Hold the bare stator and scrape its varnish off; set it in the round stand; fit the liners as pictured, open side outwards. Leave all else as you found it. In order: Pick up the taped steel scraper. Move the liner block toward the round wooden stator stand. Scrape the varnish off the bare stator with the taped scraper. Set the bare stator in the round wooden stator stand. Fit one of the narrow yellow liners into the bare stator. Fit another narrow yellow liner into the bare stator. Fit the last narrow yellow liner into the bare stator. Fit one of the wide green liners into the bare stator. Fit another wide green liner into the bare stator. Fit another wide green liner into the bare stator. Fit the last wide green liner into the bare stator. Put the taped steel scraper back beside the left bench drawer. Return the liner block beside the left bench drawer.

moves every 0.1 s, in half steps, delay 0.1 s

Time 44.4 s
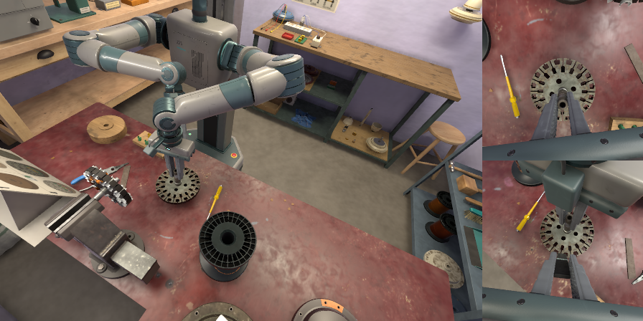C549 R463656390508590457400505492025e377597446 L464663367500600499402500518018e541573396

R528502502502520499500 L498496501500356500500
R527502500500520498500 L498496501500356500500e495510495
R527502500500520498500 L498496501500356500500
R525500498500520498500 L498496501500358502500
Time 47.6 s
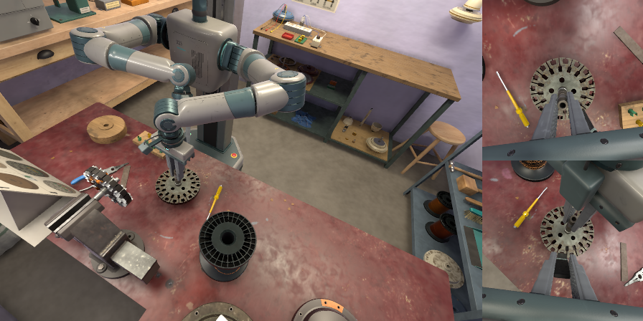C549 R464656389501590457401494485025e384593445 L465663367500600500419500559018e545582393

R471500499500480500500 L500498502498640500500
R473500500502480500500 L500498502500640500500
R472500498502480500500 L500498502500640500500e497522493
R474500496502478500500 L501498502500640500500e499516496
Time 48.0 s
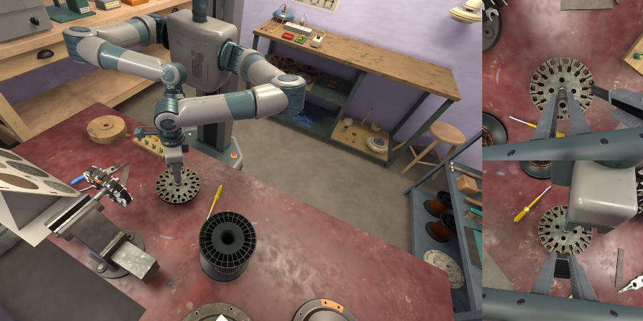C549 R460656389506590457404494474025e378594446 L465663367500600500482500598018e545585393

R473500494500478502500 L501498502500640500500
R473502494500480502500 L501498502500642500500
R473502494500480502500 L501498502500642498500e497516495
R473502492501480502500 L501498502500642498500
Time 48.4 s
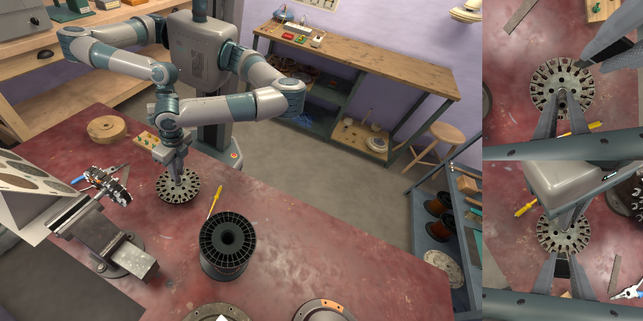C549 R457656388510590458407494463025e372595448 L465663367500600500555500583018e546587392

R473500492502480500500 L500498502500640498500e495514495
R474500490500480502500 L500498502500640500500
R476500488500480502500 L501498502500640500500e495516495
R478500487500480502500 L501498504500642500500e499512498
